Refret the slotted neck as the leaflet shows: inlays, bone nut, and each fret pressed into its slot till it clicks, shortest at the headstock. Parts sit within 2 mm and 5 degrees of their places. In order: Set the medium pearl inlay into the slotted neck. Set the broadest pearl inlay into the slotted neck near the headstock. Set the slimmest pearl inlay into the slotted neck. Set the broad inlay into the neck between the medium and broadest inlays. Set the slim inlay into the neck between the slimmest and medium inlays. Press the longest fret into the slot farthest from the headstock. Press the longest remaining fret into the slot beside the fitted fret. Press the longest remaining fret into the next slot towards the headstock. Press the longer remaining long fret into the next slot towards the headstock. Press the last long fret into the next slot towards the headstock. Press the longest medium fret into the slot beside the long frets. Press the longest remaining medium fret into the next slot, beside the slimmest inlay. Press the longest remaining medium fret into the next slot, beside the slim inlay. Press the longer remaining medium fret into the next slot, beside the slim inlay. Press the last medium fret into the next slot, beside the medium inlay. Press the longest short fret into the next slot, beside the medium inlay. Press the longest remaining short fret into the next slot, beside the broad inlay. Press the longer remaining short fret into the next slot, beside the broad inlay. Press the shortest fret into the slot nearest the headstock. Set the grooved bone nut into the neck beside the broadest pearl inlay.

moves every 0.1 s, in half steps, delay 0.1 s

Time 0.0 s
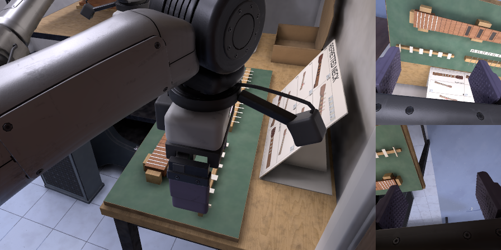C539 R503569312500600500473500404094e441536259 L469577408500600500527500596094e415537468

hold
R490504489
R476510474
R459516452
R443522433
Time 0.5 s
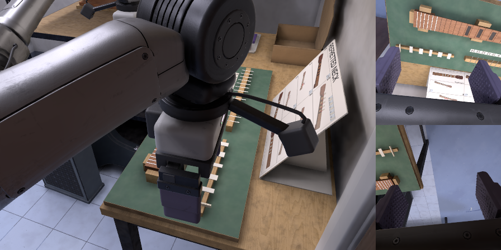C539 R498571306500600500473500404094e439536251 L469577408500600500527500596094e415537468

R431526421
R426528418
R424530417e444504396
R425530415e441508401
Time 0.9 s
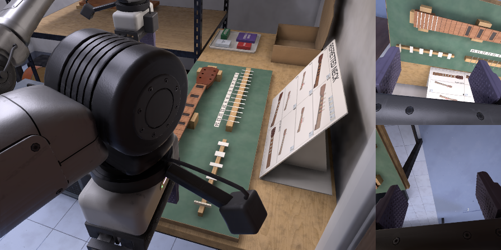C539 R483577290500600500473500404094e429537228 L469577408500600500527500596094e415538468

R425528415e436512405
R425528415e433516410
R425530415e427518416
R425530415
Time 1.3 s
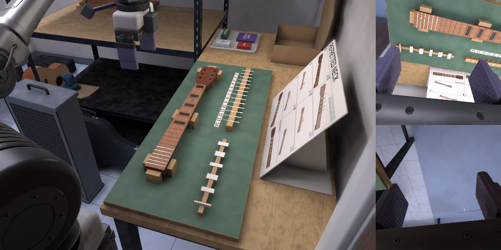C539 R468583272500600501473501404094e415540209 L469577408500600500527500596094e415537468

R425528415
R427528416
R427530416
R427530416e402532441
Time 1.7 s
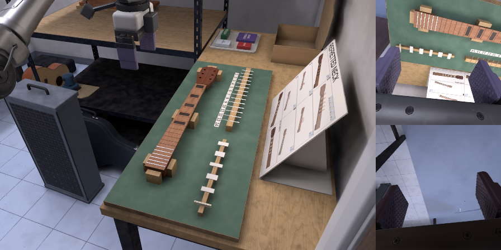C539 R452589255500600501473501404094e397547194 L469577408500600500527500596094e415537468

R426528418
R429526420
R439524431
R454518449
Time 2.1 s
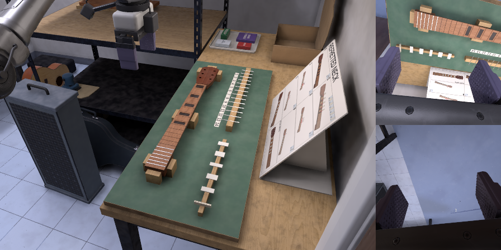C539 R437595238500600501473501404094e376555184 L469577408500600500527500596094e415537468

R474512470
hold
R499500497
hold
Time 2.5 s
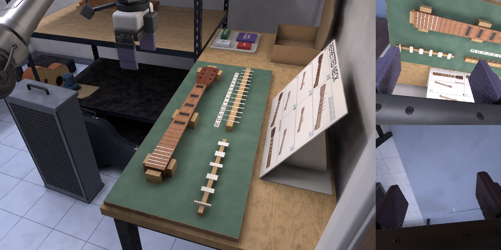C539 R434596234500600500473500404094e371558183 L469577408500600500527500596094e415537468

hold
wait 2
L501502503
L500508504497502501500
L499518509496504502500
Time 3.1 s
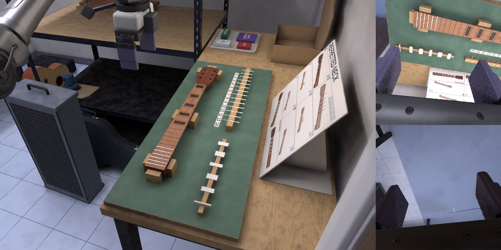C539 R434596234500600500473500404094e371558183 L469578408500600499528501596094e415539469

L501528514495506501500
L502536515493510503500e500548519
L502544513492512505500
L501554510491516504500
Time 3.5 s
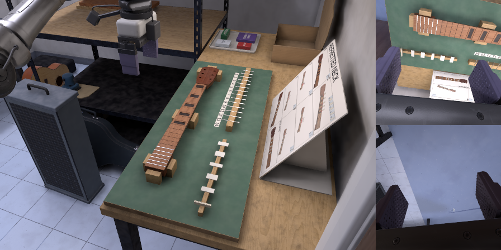C539 R434596234500600500473500404094e371558183 L470585411497600495534506594094e415548472

L502564501488520504500e516590517
L503570490488526504500e524596510
R500500500 L505574477490530505500e536602503
L507576462489536503500e545604492
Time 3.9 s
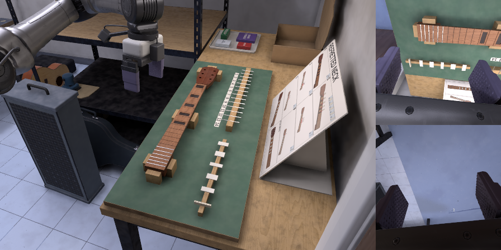C539 R434596235500600500473500404094e371558183 L470599410492599487550515585094e420568475

L507574446489542503500e557602479
L506570431490546501500e565596467
L507562415492550498500e575590454
L503556406493554496500e578580444
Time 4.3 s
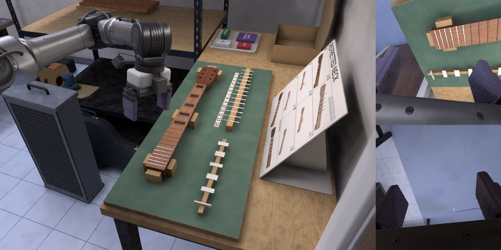C539 R434596235500600500473500404094e371558183 L472614396487598484575521563094e433589468

L500546400494556494500e580568434
L498536398498558492500e582556426
L497526397500558488500e581540420
L492520402501556487500e576524420
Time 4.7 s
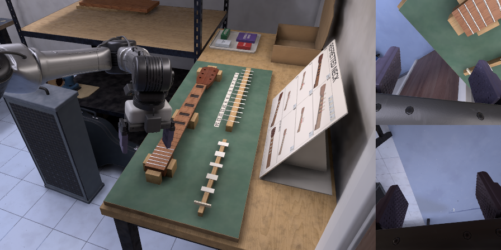C539 R434596234500600500473500404094e371558183 L472622375486598488595517527094e450601453

L489512407503554488500e572512420
L487508417506548487500e564508422
L488504427507544485500e555500428
L488502439506538487500e545496434
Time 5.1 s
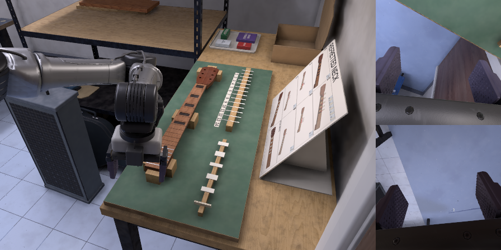C539 R434596234500600500473500404094e371558183 L469624357493600495599507491094e464603436

L488500453504532489500e535492446
L489500463503526490500e526490457
L492498474504518493500e519492469
L498498485502510497500e511494481
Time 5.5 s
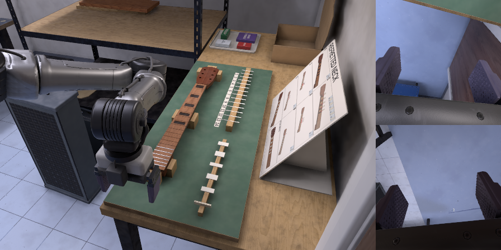C539 R434596234500600500473500404094e371558183 L467624348499600500596500472094e470601427

L500500493
hold
L499500502500500500500
hold
hold
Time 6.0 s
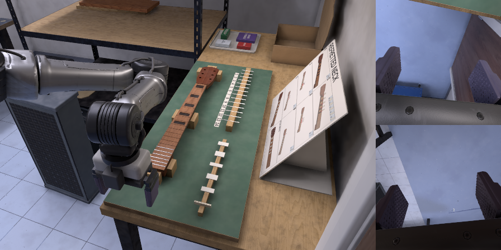C539 R434596234500600500473500404094e371558183 L467624347500600500595500470094e471601426

B500504500
B500513500
B501523500
B501533500
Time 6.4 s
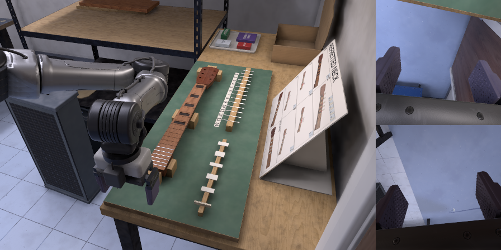C539 R435596238500600500473500404094e373558187 L468624351500600500595500470094e472601430

B501543499
B501551499
B502557499
B502563500
